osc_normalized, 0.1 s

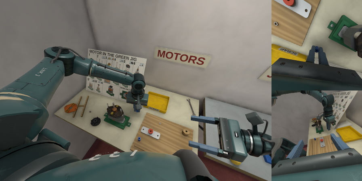R 340 -85 199, 1 95 -31, 100 -1 0, 92. L 441 175 46, -2 0 -100, -23 97 1, 13. Base. Head 24 44. Camera 105 33 554, 66 29 -69, 41 -91 0

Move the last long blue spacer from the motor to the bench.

[0.000, 0.000, 0.000, 0.000, 0.000, 0.000, -0.67, 0.003, -0.004, -0.041, 0.000, 0.000, 0.000, 1.00, 0.000, 0.000, 0.000, 0.000, 0.000]
